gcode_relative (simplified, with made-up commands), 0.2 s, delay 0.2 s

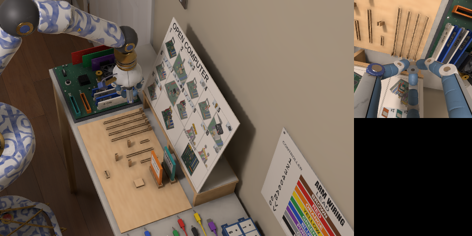R 536 12 132, 6 1 -100, 26 96 2, 16, tips 0 -16 145, 13 8 145, -14 9 145. Base. Camera 121 -1083 1516, 29 55 -78, 91 -40 6

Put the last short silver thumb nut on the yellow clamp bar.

G91 G1 X12.2 Y45.4 Z0.0 A0.6 B-0.2 C14.3 S1.1
